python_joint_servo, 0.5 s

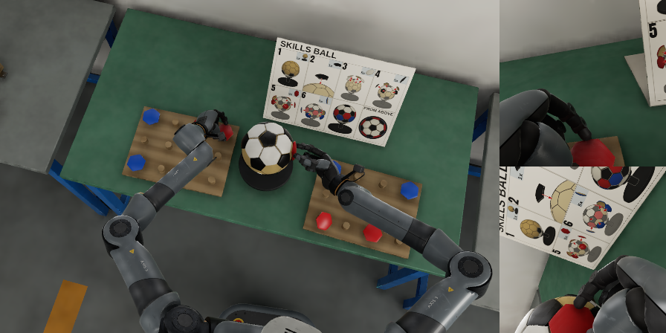R joints 72 61 -87 106 147 10 72, 631 -5 966, 21 96 17, 72 -4 -69, 20, tips 16 22 123, 26 72 125, 6 45 64, -14 43 57. L joints 54 56 -69 76 64 -32 61, 728 245 828, 3 -41 -91, -98 -19 5, 24, tips 17 -19 123, 26 -74 125, 6 -44 75, -13 -40 67. Torso joints 631. Base. Camera 103 66 2334, 32 5 -95, 14 -99 0
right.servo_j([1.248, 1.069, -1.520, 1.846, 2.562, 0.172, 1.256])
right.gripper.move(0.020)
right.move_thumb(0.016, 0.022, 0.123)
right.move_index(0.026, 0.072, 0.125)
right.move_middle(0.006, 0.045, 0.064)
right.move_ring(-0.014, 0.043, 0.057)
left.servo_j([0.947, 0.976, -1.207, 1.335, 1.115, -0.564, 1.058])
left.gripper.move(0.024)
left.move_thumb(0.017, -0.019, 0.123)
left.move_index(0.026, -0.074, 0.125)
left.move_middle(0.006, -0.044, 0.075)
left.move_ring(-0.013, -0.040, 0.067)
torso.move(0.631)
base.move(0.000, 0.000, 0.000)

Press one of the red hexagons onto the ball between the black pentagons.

right.servo_j([1.249, 1.068, -1.521, 1.845, 2.563, 0.172, 1.255])
right.gripper.move(0.005)
right.move_thumb(0.018, 0.028, 0.122)
right.move_index(0.026, 0.065, 0.124)
right.move_ring(-0.014, 0.042, 0.057)
left.servo_j([0.945, 0.966, -1.208, 1.321, 1.116, -0.558, 1.052])
left.gripper.move(0.008)
left.move_thumb(0.017, -0.022, 0.123)
left.move_index(0.026, -0.070, 0.125)
